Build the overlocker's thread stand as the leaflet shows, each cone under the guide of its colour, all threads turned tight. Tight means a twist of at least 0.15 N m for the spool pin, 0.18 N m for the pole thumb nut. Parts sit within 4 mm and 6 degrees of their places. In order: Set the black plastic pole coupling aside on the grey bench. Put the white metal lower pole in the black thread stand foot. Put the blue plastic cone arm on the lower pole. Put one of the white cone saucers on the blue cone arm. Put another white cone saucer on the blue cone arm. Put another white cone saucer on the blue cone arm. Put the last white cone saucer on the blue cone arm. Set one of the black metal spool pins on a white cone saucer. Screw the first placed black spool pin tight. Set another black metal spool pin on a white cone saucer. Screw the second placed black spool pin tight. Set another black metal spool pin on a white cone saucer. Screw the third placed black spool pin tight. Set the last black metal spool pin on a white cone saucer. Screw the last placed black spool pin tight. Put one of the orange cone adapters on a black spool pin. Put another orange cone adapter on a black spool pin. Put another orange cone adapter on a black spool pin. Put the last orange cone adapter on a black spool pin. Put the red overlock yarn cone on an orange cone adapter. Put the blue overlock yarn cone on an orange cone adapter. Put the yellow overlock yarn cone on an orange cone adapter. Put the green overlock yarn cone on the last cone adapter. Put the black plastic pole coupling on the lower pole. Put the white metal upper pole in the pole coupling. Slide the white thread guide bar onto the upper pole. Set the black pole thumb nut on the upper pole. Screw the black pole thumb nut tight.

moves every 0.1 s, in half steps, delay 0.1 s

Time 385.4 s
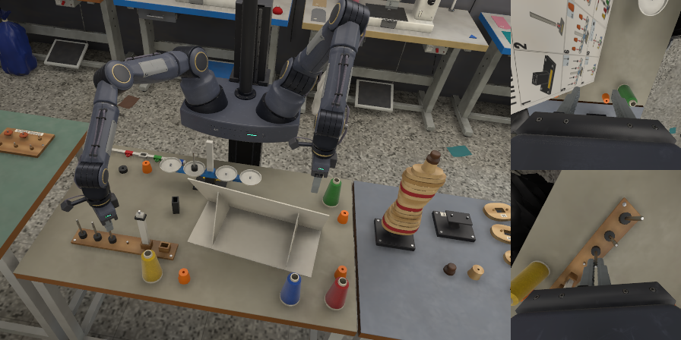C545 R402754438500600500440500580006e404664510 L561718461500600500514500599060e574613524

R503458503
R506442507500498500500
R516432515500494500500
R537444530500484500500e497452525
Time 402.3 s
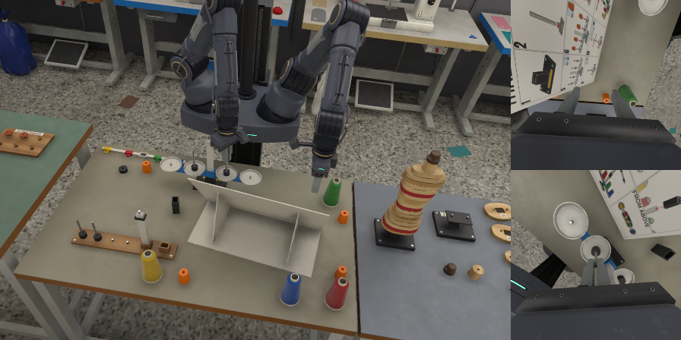C545 R490739506500600500427500432006e483613545 L561718461500600500514500599060e574613524

hold
R499498502500504500514
hold
hold
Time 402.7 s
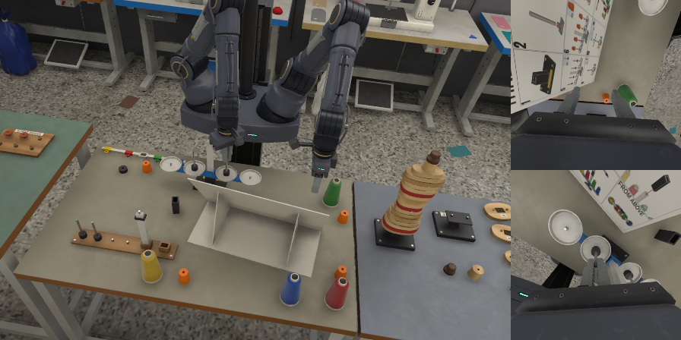C545 R490739506500600500417500444006e486614546 L561718461500600500514500599060e574613524

hold
hold
hold
R497500503500486500500
R497500503500464500500
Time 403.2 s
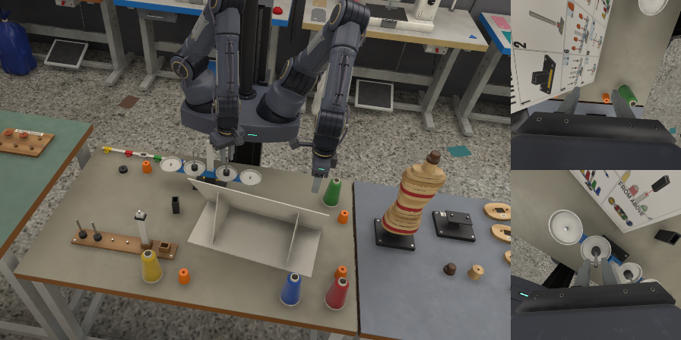C545 R490739506500600500417500444020e486614546 L561718461500600500514500599060e574613524

R499500502500436500500
R499498502500408500500
R499498502500394500500
R499498502501394498500
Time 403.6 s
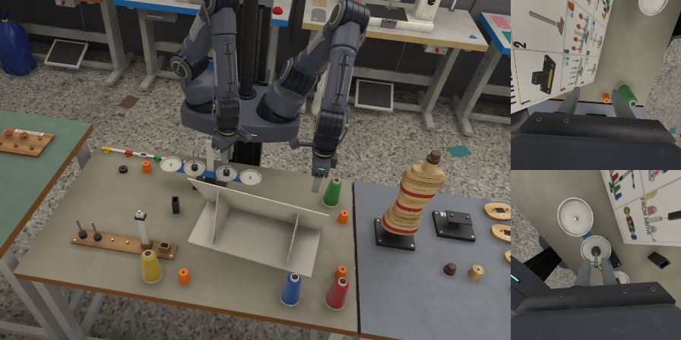C545 R490739506499600500451500413020e481613543 L561718461500600500514500599060e574613524

R499498502501392498500
R497498501500390500500
R497498503500390500500
R499500504500390500500
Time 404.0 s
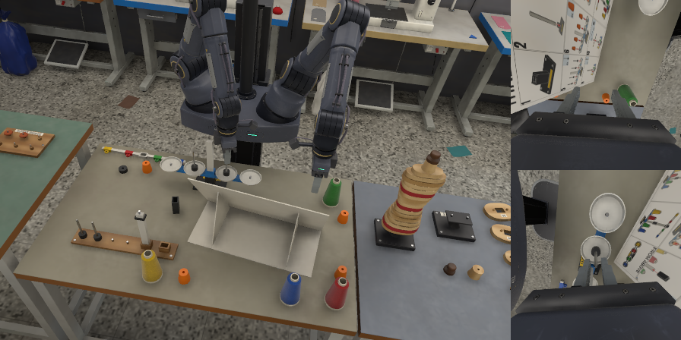C545 R490739506500600500531500405020e472612539 L561718461500600500514500599060e574613524

R499500502500392500500
R499498502500392500500
R499498502501392498500
R499500504501390498500e452510474
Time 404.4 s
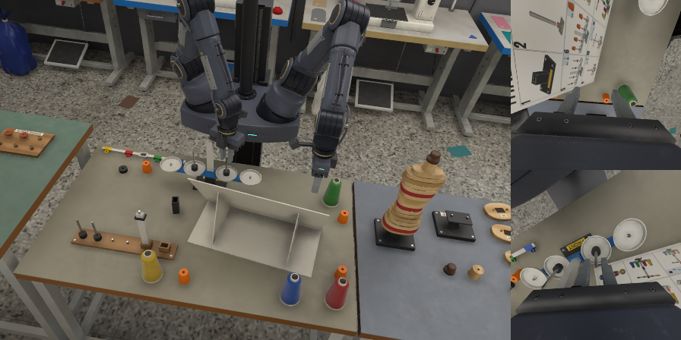C545 R490739506500600500591500459020e464612534 L561718461500600500514500599060e574613524

R497500501500392500500
R499498502500390500500
R499498502500392500500
R499498502500392500500
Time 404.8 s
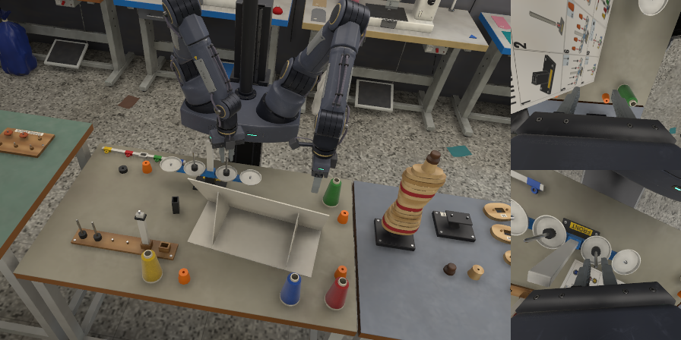C545 R490739506500600500591500541020e454615529 L561718461500600500514500599060e574613524

R499500504500390500500
R499500502500392500500
R499498502500392500500
R499498502500390500500
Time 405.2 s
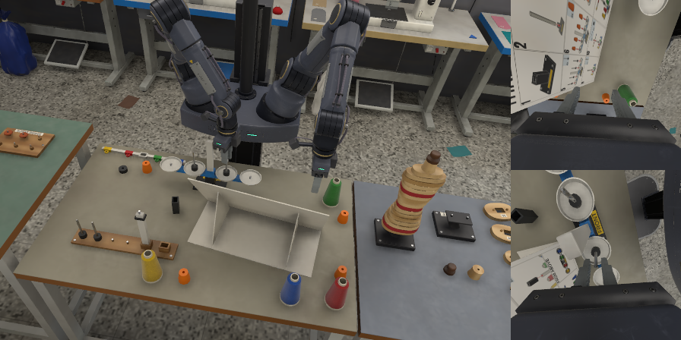C545 R490739506500600500532500595020e447618525 L561718461500600500514500599060e574613524

R499500504500392500500
R499500504500390500500
R499498502500388500500
R499498502500392500500
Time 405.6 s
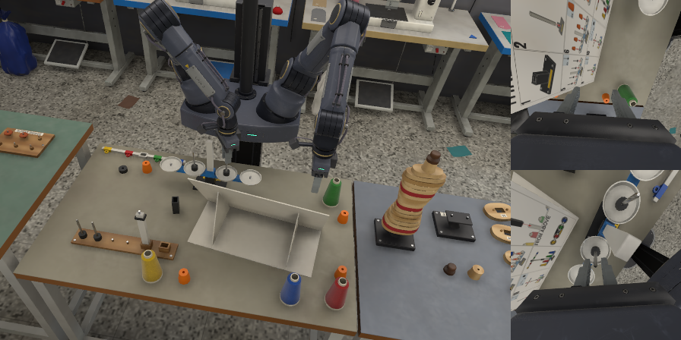C545 R490739506500600500451500587020e440622521 L561718461500600500514500599060e574613524

R499500502501390498500
R499500502501392498500
R499500502500390500500
R499498502500390500500e473530482
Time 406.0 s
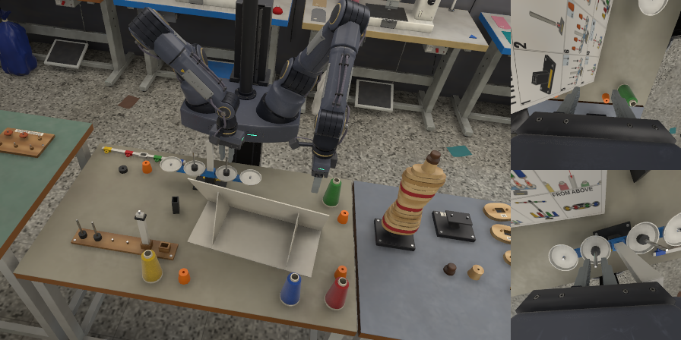C545 R490739506500600500403500522020e433627517 L561718461500600500514500599060e574613524

R499498502500400500500
R499500502498422499500
R499500502498450499500
R499498502500478500500
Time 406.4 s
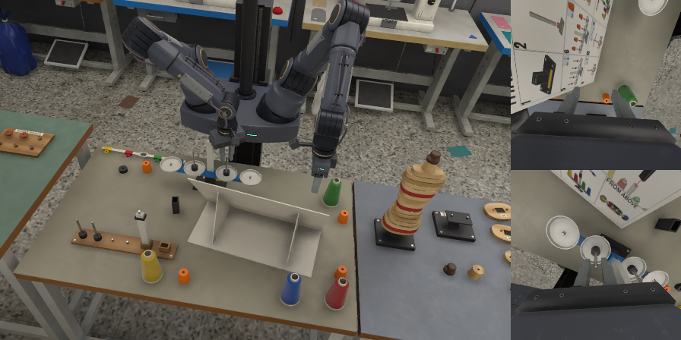C545 R490739506500600500412500453020e429632514 L561718461500600500514500599060e574613524

hold
hold
hold
R499500502500500500480
hold
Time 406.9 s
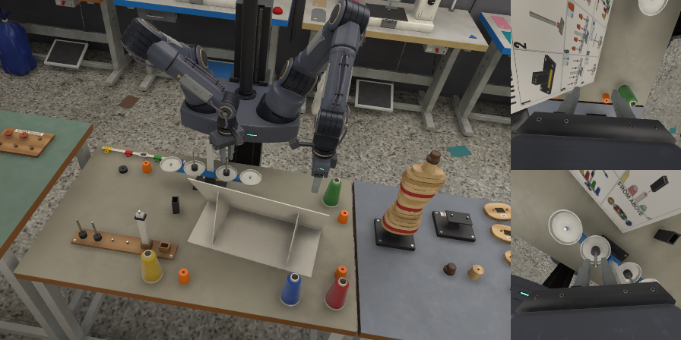C545 R490739506500600500417500444020e428633514 L561718461500600500514500599060e574613524

hold
hold
hold
hold
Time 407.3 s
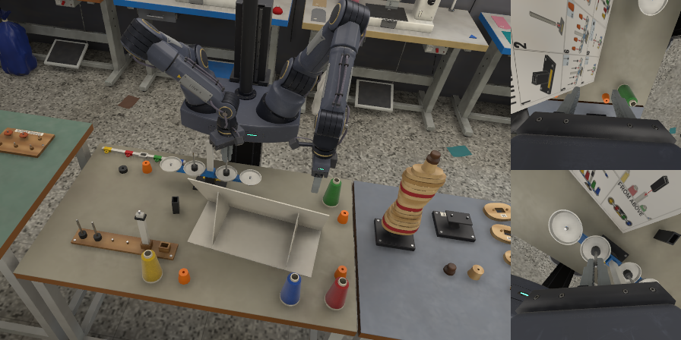C545 R490739506500600500417500444006e428633514 L561718461500600500514500599060e574613524

R499498504500512500500
R499498502500534500500
R499500502500562500500
R499500502500590500500
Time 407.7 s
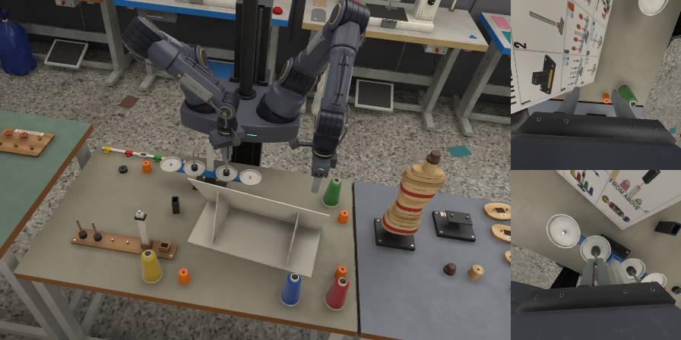C545 R490739506500600500408500460006e429632514 L561718461500600500514500599060e574613524

R499498504500606500500
R499498504500610500500
R499500502500608500500e523480512
R499500502499608502500
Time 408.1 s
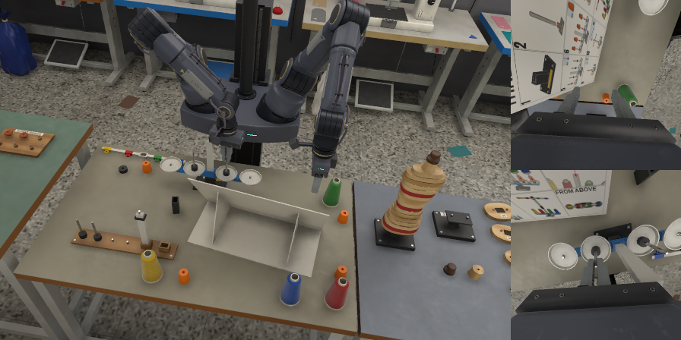C545 R490739506500600500407500537006e433627518 L561718461500600500514500599060e574613524

R499500502499608502500
R499498502500610500500
R497498501500610500500
R499500502500610500500
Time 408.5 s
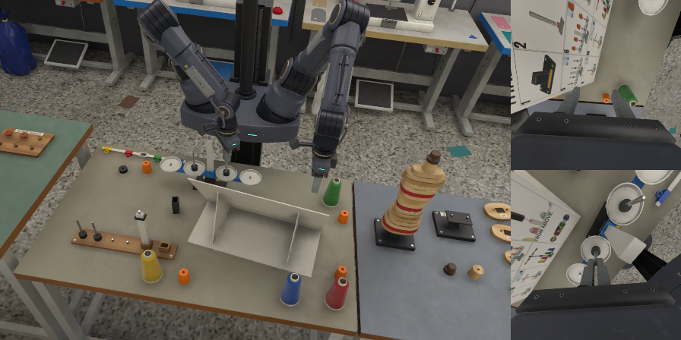C545 R490739506500600500464500593006e440622521 L561718461500600500514500599060e574613524

R499500502500610500500
R499498504500608500500
R499498504500610500500
R499500502500610500500
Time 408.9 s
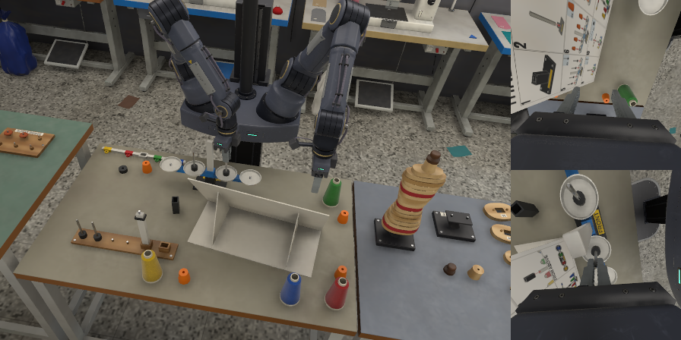C545 R490739506501600500544500590006e447618525 L561718461500600500514500599060e574613524

R499500502499612502500
R499500502502612501500e532490517
R499500502500608500500
R497498501500610500500
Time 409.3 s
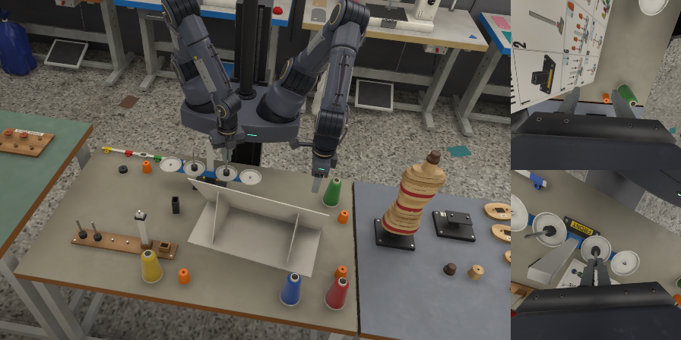C545 R490739506500600500596500527006e455615529 L561718461500600500514500599060e574613524

R499498504500610500500
R499500502500608500500
R499500502500608500500
R499500502500610500500
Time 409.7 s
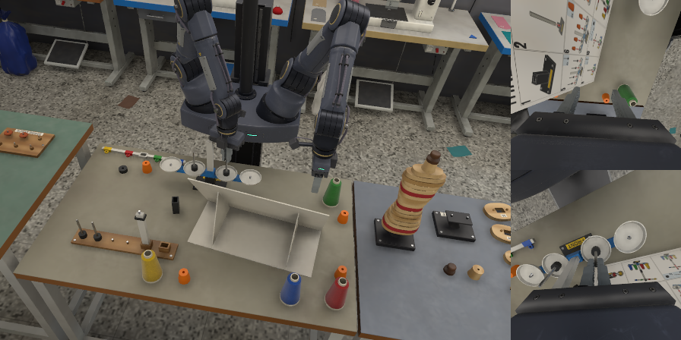C545 R490739506500600500585500447006e463613534 L561718461500600500514500599060e574613524

R499500502499610502500
R499500502499608502500e538498518
R499498504500608500500
R497498503500610500500
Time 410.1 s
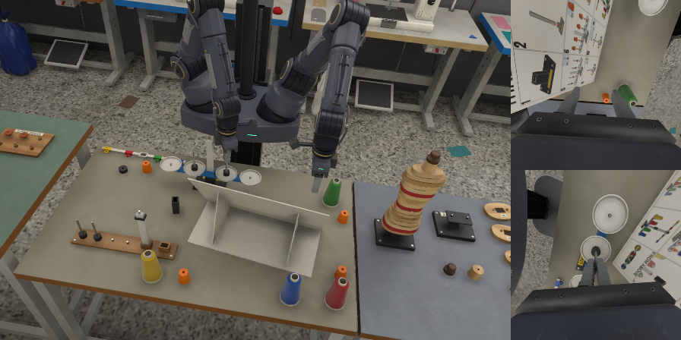C545 R490739506500600500518500402006e471612539 L561718461500600500514500599060e574613524

R499500502499608502500
R499500502499608502500
R499500502500596500500
R499498502500574500500
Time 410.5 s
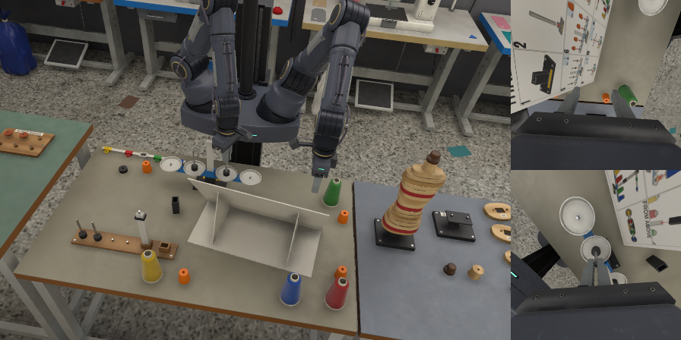C545 R490739506500600500440500420006e481613544 L561718461500600500514500599060e574613524

R499498504500554500500
R499500502500540500500
R499500502500528500500
R497498501500522500500
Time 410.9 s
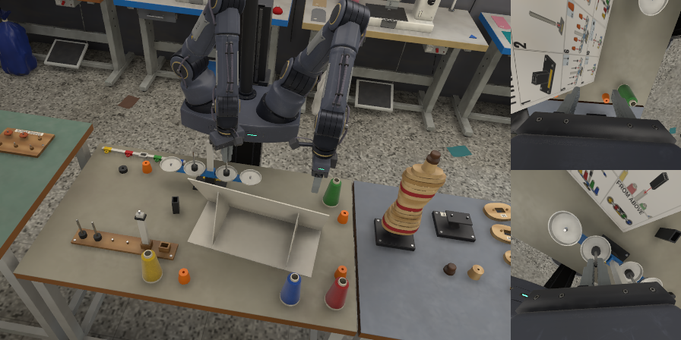C545 R490739506500600500414500449006e486614546 L561718461500600500514500599060e574613524

R497498501500514500500
R499500504500510500500e516506509
Re518506509
hold
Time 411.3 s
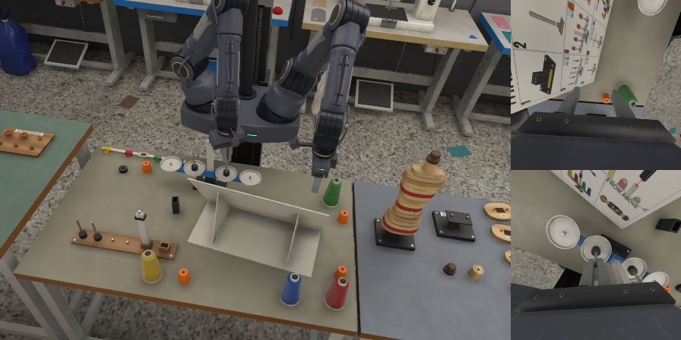C545 R490739506500600500409500458006e488614548 L561718461500600500514500599060e574613524

hold
hold
R497500501500500500532
hold
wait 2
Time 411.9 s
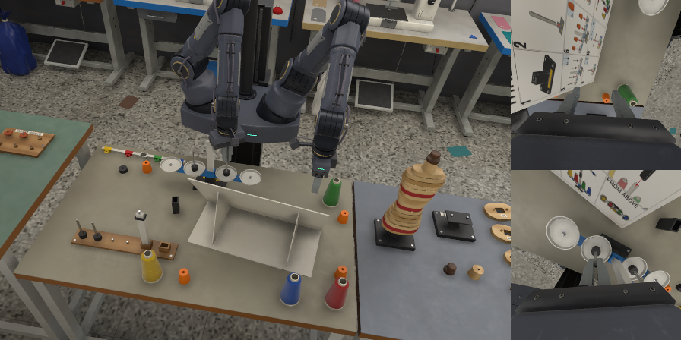C545 R490739506500600500409500458011e489615548 L561718461500600500514500599060e574613524

R499498502
hold
R499498502498490499500
R499498502498470499500
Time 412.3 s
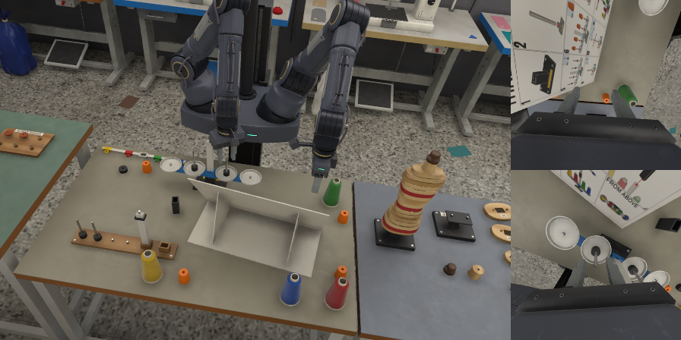C545 R490739506500600500409500458038e489615548 L561718461500600500514500599060e574613524

R497500503500446500500
R499500504500422500500
R499498502500408500500
R497498501500406500500
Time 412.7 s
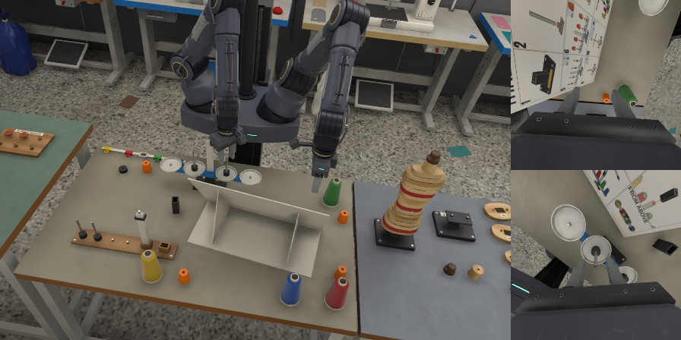C545 R490739506500600500432500426038e485613546 L561718461500600500514500599060e574613524

R497498501500416500500
R499498502500436500500
R499504502499460502500
R499512502500482506500
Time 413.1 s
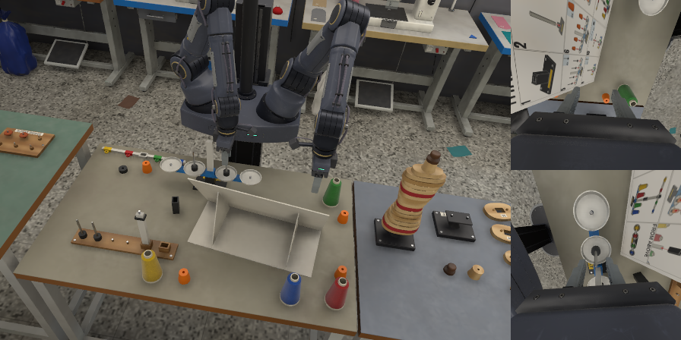C545 R490739506500600500487500401038e478612542 L561718461500600500514500599060e574613524

R499526502501496513500
R499540502501500520500
R497548503501500520500
R497546503500498515500
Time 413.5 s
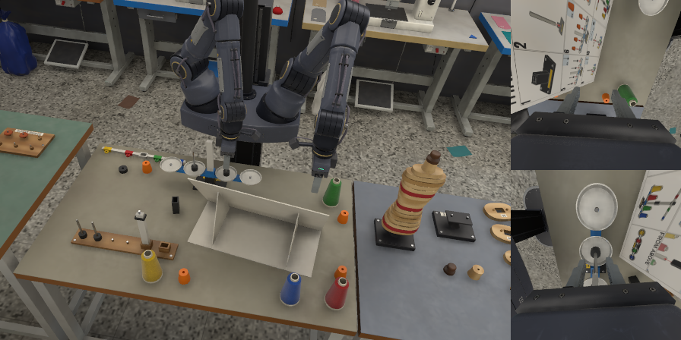C545 R490745506490600501496500400038e487617541 L561718461500600500514500599060e574613524

R497542501501500509500
R499534502
R499522504
hold
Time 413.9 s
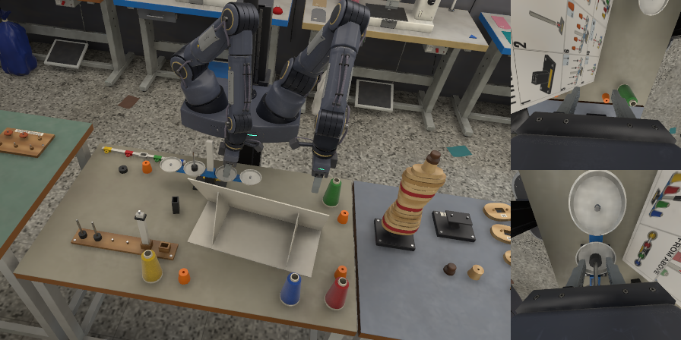C545 R490754506482598501496501400038e496625537 L561718461500600500514500599060e574613524

R499500502
R499498502500500500462
hold
hold
hold
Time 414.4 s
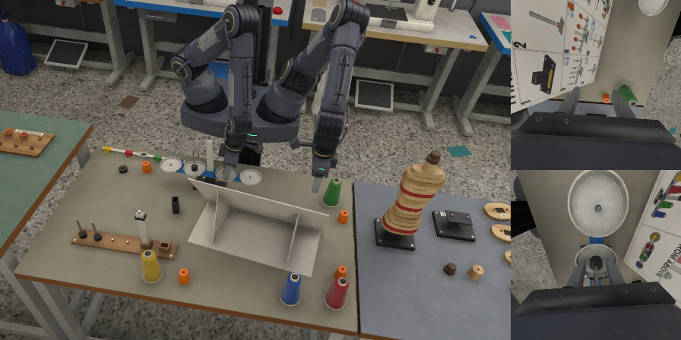C545 R490755506483598501496500400038e497626537 L561718461500600500514500599060e574613524

hold
hold
hold
R499500502498508499500e496500494
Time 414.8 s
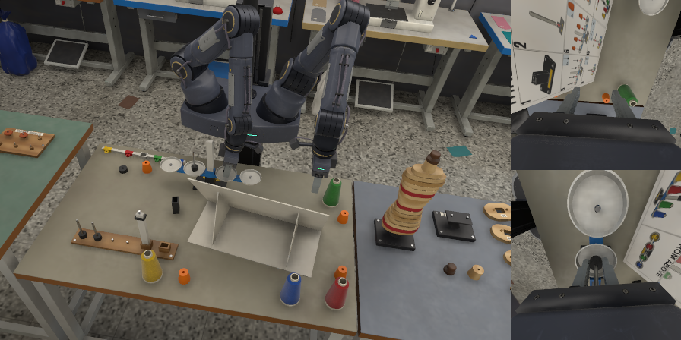C545 R490755506483598501496500400023e497626537 L561718461500600500514500599060e574613524

R499500502498514499500
R497500501500516500500
R497500501500516500500
hold
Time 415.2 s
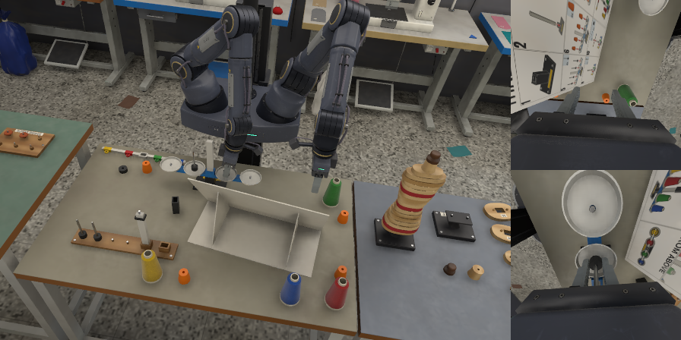C545 R490755506483598503486500401023e497626536 L561718461500600500514500599060e574613524

hold
hold
R499500502500514500500
R499500502500526500500
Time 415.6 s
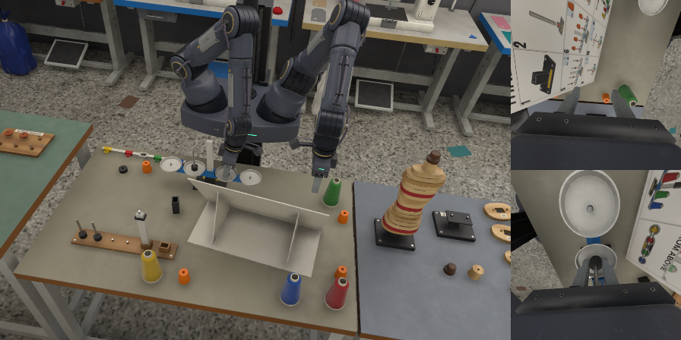C545 R490755506483598503483500402023e497626536 L561718461500600500514500599060e574613524

R499500502500520500500
hold
hold
R499498502498514499500
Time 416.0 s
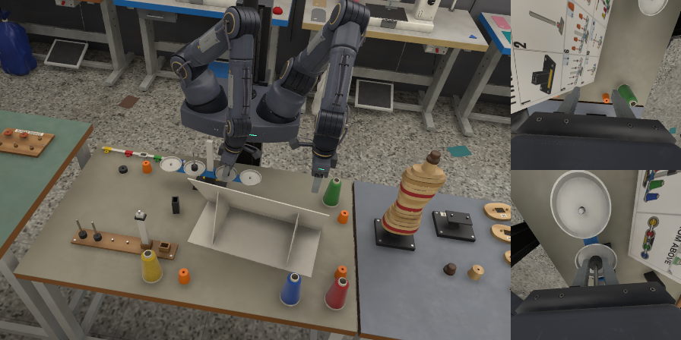C545 R490756506483598505471500404023e497627536 L561718461500600500514500599060e574613524

R499498502498524499500
R499500502500518500500
hold
hold
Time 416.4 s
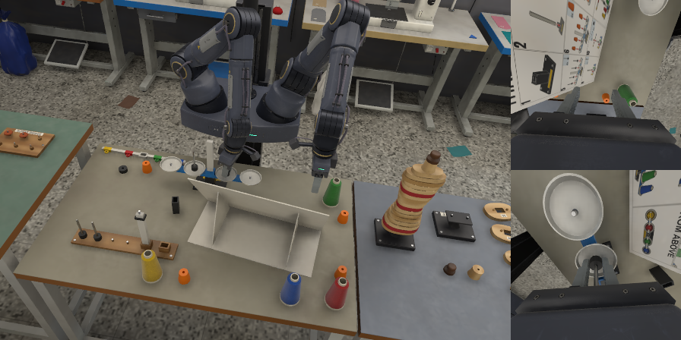C545 R490756506484598507460500408023e498627536 L561718461500600500514500599060e574613524

R499498502500514500500
R499498504500524500500
R497498501500518500500
hold
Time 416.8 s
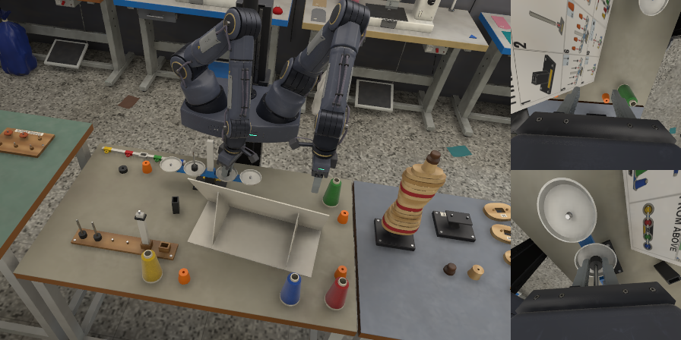C545 R490756506485598509450500413023e498628536 L561718461500600500514500599060e574613524

hold
hold
hold
R499500502497514501500
R499500502497524501500
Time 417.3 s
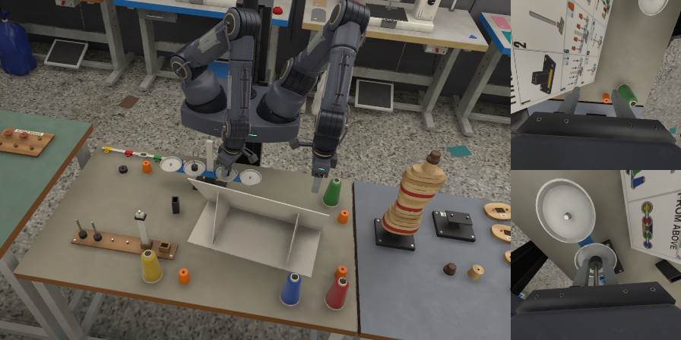C545 R490755506485598509448500415023e498628535 L561718461500600500514500599060e574613524

R499500502500518500500
hold
hold
hold
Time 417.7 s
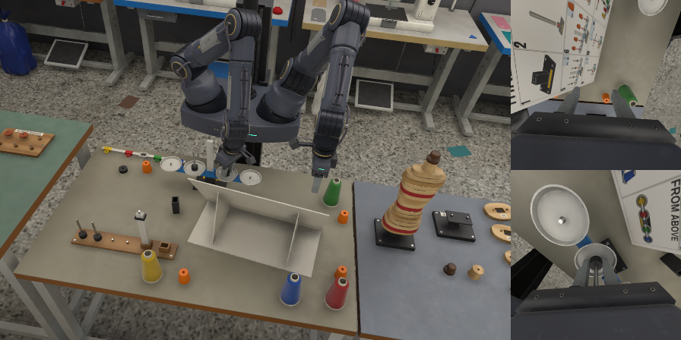C545 R490756506486598511439500421023e498628535 L561718461500600500514500599060e574613524

R499498504500500500513
hold
hold
hold
hold
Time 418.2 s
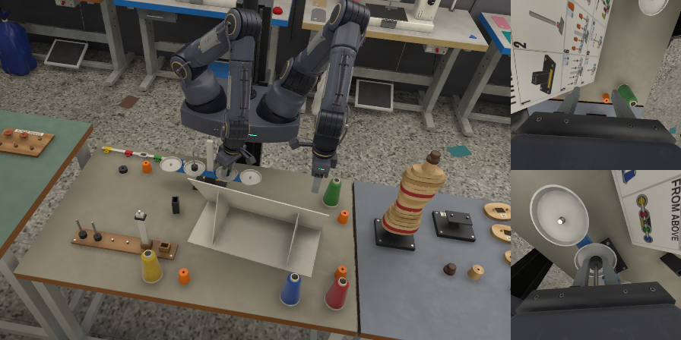C545 R490755506486598511439500421027e498628535 L561718461500600500514500599060e574613524

hold
R497500501498494499500
R497500501498480499500
R499500502500470500500
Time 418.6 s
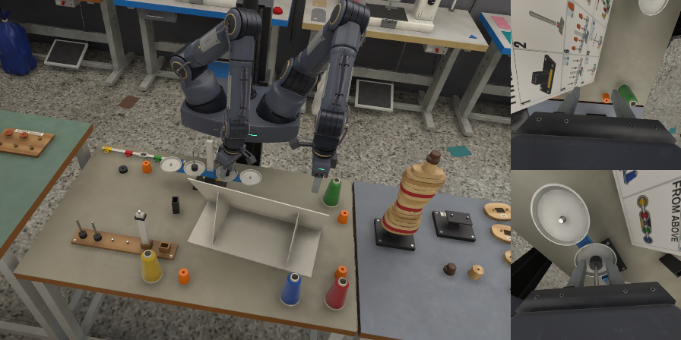C545 R490756506486598510442500418036e498628536 L561718461500600500514500599060e574613524

R500498500500468500500
R499498502500468500500
R499498502500468500500
R497500501500468500500
